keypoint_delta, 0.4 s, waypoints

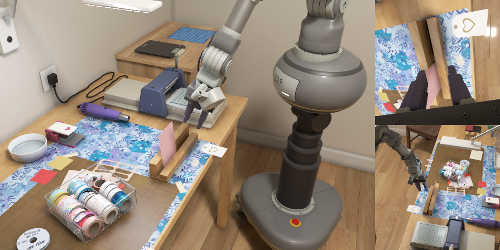R 21 616 989, -27 95 13, 87 30 -39, 36. Camera 757, 0 54 84, 100 0 0

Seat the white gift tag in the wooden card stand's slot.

R651573481420411539391459551
